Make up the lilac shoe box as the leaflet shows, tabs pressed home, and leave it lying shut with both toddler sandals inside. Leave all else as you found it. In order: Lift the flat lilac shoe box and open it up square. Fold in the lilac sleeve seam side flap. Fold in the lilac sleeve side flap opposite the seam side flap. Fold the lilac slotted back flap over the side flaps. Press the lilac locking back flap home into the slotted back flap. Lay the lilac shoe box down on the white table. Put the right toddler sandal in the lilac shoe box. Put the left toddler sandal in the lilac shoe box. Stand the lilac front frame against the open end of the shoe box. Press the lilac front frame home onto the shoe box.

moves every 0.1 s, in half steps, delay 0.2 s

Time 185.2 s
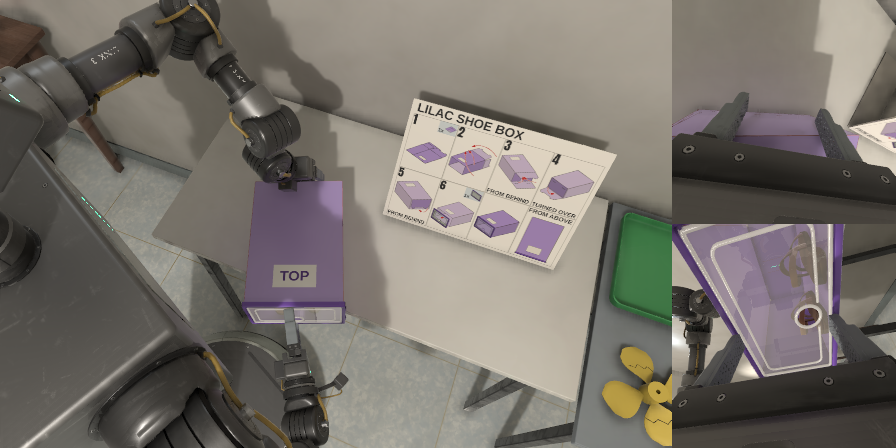C562 R473743325484500599500600500101e509700216 L478735406526590536597477489080e433638424

hold
R500500516 L500500484
R500500530 L499500472
R502500530 L501502469
hold
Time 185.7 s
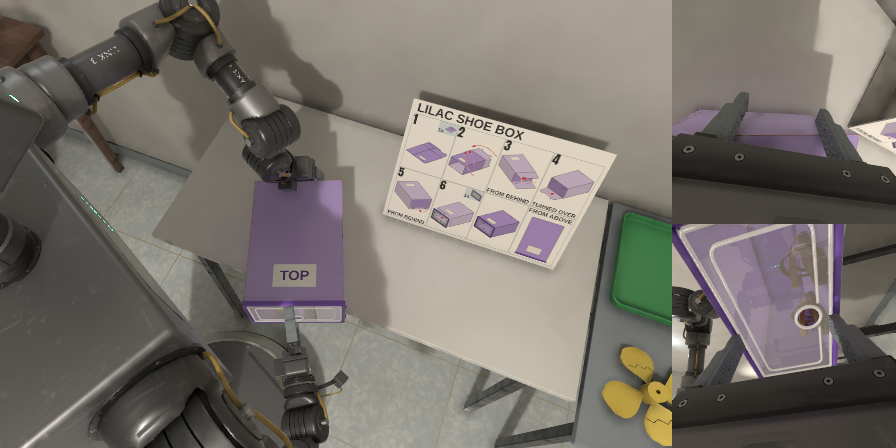C562 R472743326483500599500600500101e509700217 L478735406526589537597476490080e434638424

hold
hold
R502498517 L501508482
R501496510 L504506493
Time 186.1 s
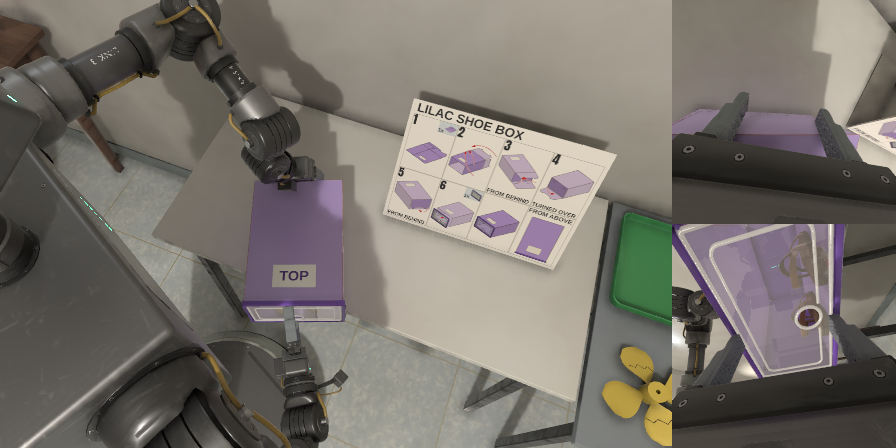C562 R472743326484499599500600501101e509701217 L478734406526589538597476490080e434638424

R503486520497504501500 L515494506497506501500
R506476535500510500500 L533480518499510502500
R511476556500518500500 L558480536500518500500e493474510
R514486571500524500500 L577490546498524499500e493484505
